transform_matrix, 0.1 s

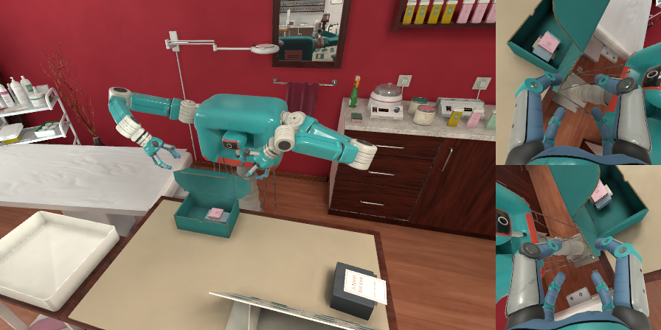R 357 -195 241, -20 60 -78, 22 -74 -63, 66, tips 0 -40 123, 40 0 123, 0 40 123, -39 0 123. L 323 146 238, -8 -62 -78, -8 -78 62, 66, tips 0 40 123, 39 0 123, 0 -39 123, -40 0 123. Base. Camera 1104 426 817, -78 -29 -56, -32 94 -4
right matrix: 0.955 0.217 -0.204 0.357 0.297 -0.745 0.597 -0.195 -0.023 -0.631 -0.775 0.241; gripper: 0.066; thumb: 0.000 -0.040 0.123; index: 0.040 0.000 0.123; middle: 0.000 0.040 0.123; ring: -0.039 0.000 0.123
left matrix: 0.994 -0.078 -0.076 0.323 -0.109 -0.778 -0.619 0.146 -0.011 0.623 -0.782 0.238; gripper: 0.066; thumb: 0.000 0.040 0.123; index: 0.039 0.000 0.123; middle: 0.000 -0.039 0.123; ring: -0.040 0.000 0.123
base: 0.000 0.000 0.000

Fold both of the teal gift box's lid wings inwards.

right matrix: 0.955 0.223 -0.197 0.355 0.297 -0.745 0.597 -0.191 -0.013 -0.629 -0.777 0.238; index: 0.041 0.000 0.123; middle: 0.000 0.039 0.123; ring: -0.040 0.000 0.123
left matrix: 0.994 -0.088 -0.071 0.322 -0.113 -0.777 -0.619 0.142 -0.001 0.623 -0.782 0.235; thumb: 0.000 0.039 0.123; index: 0.040 0.000 0.123
